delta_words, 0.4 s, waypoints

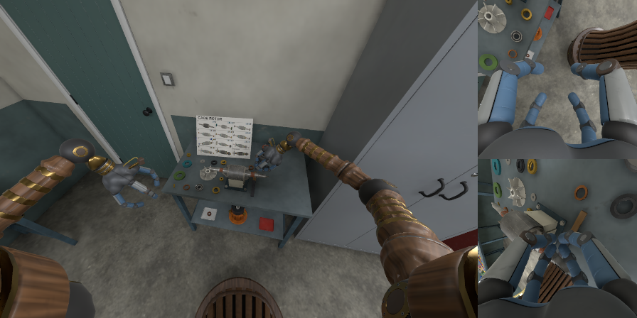R 125 760 659, -58 81 2, 67 49 -55, 14, tips 0 -17 179, 16 0 179, 0 17 179, -16 0 179. L -398 610 375, 42 91 0, 80 -37 -47, 79, tips 0 49 179, 50 0 179, 0 -49 179, -49 0 179. Base. Head 0 46. Camera 893, 0 72 69, 100 0 0

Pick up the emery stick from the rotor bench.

R right 13 down 51 away 29 tipnear 7 cw 18 tipright 1 open 1t500500499i500500500m500500500r500500500 L right 0 open 1t500500500i500500500m500500500r500500500 B500500500 E499501
